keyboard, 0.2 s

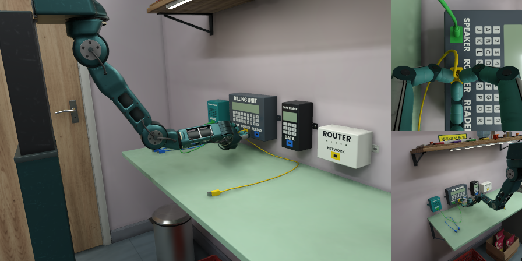R 178 324 1347, 52 0 85, 43 -86 -26, 10, tips 0 -14 137, 11 7 137, -12 7 137. Base. Camera 420, -1 22 98, 100 6 0

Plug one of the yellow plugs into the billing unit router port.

> d1 w1 x10 thumb 0 3 0 index -2 -1 0 middle 2 -1 0
